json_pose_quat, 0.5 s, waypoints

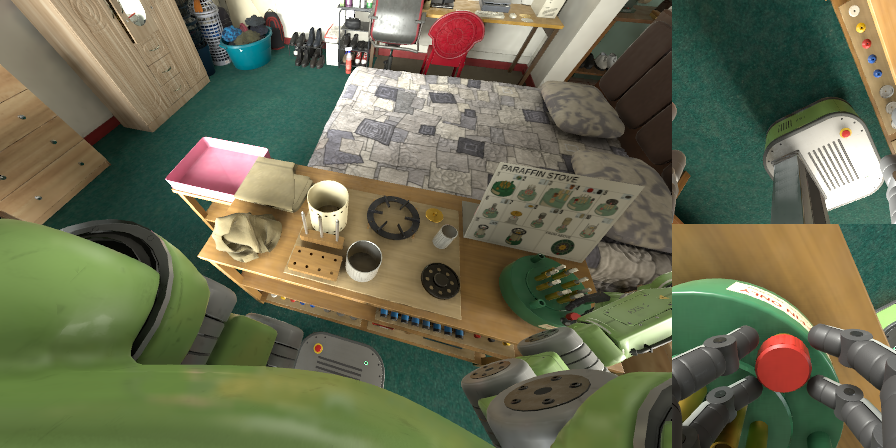R 385 -618 100, 0 0 -100, -88 48 0, 29, tips 18 -22 147, 18 23 146, -18 23 146, -18 -23 147. L 83 527 59, 0 0 -100, 87 -50 0, 126, tips 18 74 147, 18 -74 147, -18 -74 147, -18 74 147. Base. Camera 98 17 790, 51 14 -85, 26 -97 0
{"right": {"position": [0.385, -0.618, 0.100], "rotation": [0.002, 0.509, -0.861, 0.001], "gripper": 0.029, "thumb": [0.018, -0.022, 0.147], "index": [0.018, 0.023, 0.146], "middle": [-0.018, 0.023, 0.146], "ring": [-0.018, -0.023, 0.147]}, "left": {"position": [0.083, 0.527, 0.059], "rotation": [0.001, -0.865, -0.502, -0.002], "gripper": 0.126, "thumb": [0.018, 0.074, 0.147], "index": [0.018, -0.074, 0.147], "middle": [-0.018, -0.074, 0.147], "ring": [-0.018, 0.074, 0.147]}, "base": [0.000, 0.000, 0.000]}

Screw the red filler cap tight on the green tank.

{"right": {"position": [0.385, -0.619, 0.100], "gripper": 0.017, "thumb": [0.018, -0.015, 0.147], "index": [0.018, 0.016, 0.146], "middle": [-0.018, 0.017, 0.146], "ring": [-0.018, -0.014, 0.147]}, "left": {"rotation": [0.001, -0.865, -0.502, -0.001]}}
